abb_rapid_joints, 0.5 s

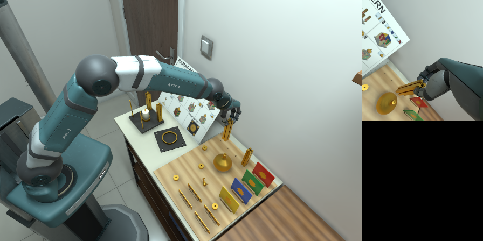R joints -49 35 84 22 -16, 498 508 280, 16 -8 -98, 47 88 1, 17, tips 15 30 124, 24 62 125, 6 62 125. Torso joints 738. Base. Camera 562 -142 943, -27 62 -73, 90 43 3
MoveAbsJ [-48.8,35.2,83.9,22.4,-16.5], vmax, fine, tool0;
g_MoveTo 17.0;
Set_thumb [15.3,30.2,124.0];
Set_index [23.8,62.3,125.5];
Set_middle [6.3,62.0,125.0];
Set_torso [737.9];
Set_base [0.0,0.0,0.0];

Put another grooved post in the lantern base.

MoveAbsJ [-49.6,29.9,89.6,22.3,-16.4], vmax, fine, tool0;
g_MoveTo 2.1;
Set_thumb [16.3,44.6,119.7];
Set_index [22.7,54.8,123.3];
Set_middle [5.6,56.2,122.8];
Set_base [0.2,0.0,0.0];
